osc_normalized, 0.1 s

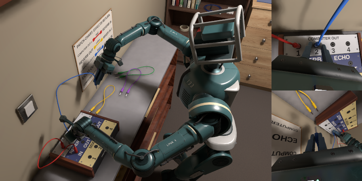R 583 -55 221, 40 41 -82, -71 70 0, 13. L 666 210 90, 51 -27 -81, -49 -87 -2, 32. Base. Camera 262 885 1078, 9 -72 -69, -99 -11 -1

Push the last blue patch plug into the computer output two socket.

[0.000, 0.000, 0.000, 0.000, 0.000, 0.000, 0.99, -0.047, 0.027, 0.073, 0.000, 0.000, 0.000, 0.43, 0.000, 0.000, 0.000]
